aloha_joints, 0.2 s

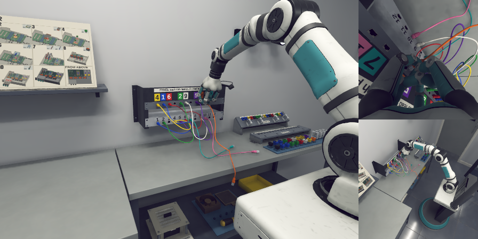R joints 10 37 68 7 56 -111, 781 -103 1119, 33 4 -94, -14 99 -1, 7, tips 0 -2 139, -14 5 115, 6 11 139, -7 18 142, 20 7 90. Torso joints 703. Base. Camera -76 448 1308, 88 -40 -27, -41 -91 2
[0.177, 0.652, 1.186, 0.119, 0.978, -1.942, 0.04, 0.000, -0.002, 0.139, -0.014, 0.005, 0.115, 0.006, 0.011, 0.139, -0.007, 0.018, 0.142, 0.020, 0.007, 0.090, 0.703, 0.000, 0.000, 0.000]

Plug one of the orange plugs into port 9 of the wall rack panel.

[0.177, 0.661, 1.173, 0.122, 0.976, -1.933, 0.00, 0.000, 0.015, 0.122, -0.018, 0.006, 0.108, 0.002, 0.000, 0.131, -0.007, 0.004, 0.137, 0.020, 0.007, 0.093, 0.703, 0.000, 0.000, 0.000]
